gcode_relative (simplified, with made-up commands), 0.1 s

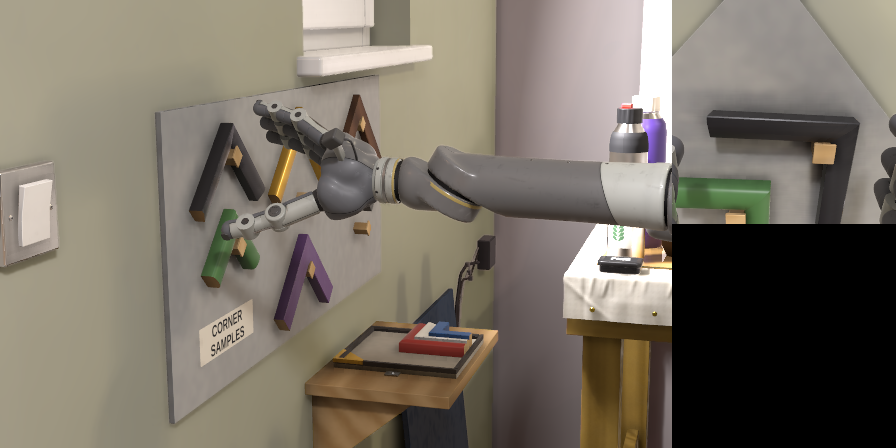R 721 -272 1314, 59 -81 1, -57 -40 71, 152, tips 0 -92 176, 30 90 178, 0 90 178, -30 90 178. Camera 1449 1015 1517, -54 -82 -18, -83 56 -2

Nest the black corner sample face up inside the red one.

G91 G1 X2.3 Y-3.2 Z0.5
